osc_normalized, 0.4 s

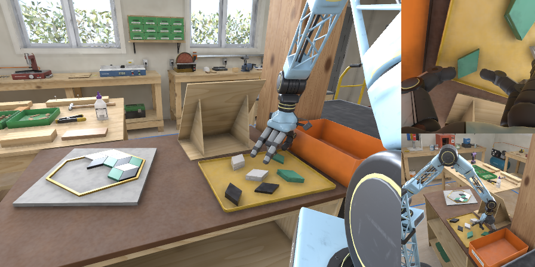R 262 -630 919, 0 0 -100, 44 90 0, 46, tips 0 -36 158, 30 124 157, 0 34 161, -30 125 157. Base. Camera 197 210 1329, 41 -82 -39, -89 -45 1

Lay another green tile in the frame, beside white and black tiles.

[-0.004, -0.001, -0.122, 0.001, 0.003, 0.023, 0.44, 0.000, 0.012, 0.000, 0.000, 0.000, 0.000, 0.000, -0.027, 0.001, 0.000, 0.000, 0.000, 0.000, 0.000, 0.000]
